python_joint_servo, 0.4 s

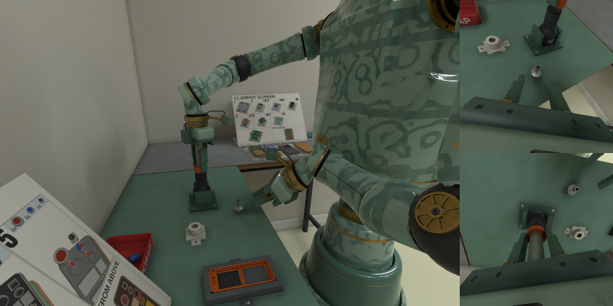R joints 78 19 -95 83 103 -93 63, 475 -68 123, 0 1 -100, -52 85 0, 37. L joints 31 31 -92 117 -1 -78 -82, 325 19 52, 68 -36 -64, -46 -89 0, 46. Torso joints 408. Base. Camera 400 539 374, -2 -94 -33, -100 3 -2
right.servo_j([1.354, 0.327, -1.663, 1.447, 1.803, -1.617, 1.096])
right.gripper.move(0.037)
left.servo_j([0.533, 0.544, -1.611, 2.039, -0.021, -1.358, -1.436])
left.gripper.move(0.046)
torso.move(0.408)
base.move(0.000, 0.000, 0.000)

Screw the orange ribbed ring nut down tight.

right.servo_j([1.398, 0.315, -1.732, 1.435, 1.830, -1.563, 1.959])
right.gripper.move(0.027)
left.servo_j([0.534, 0.544, -1.611, 2.038, -0.020, -1.357, -1.437])
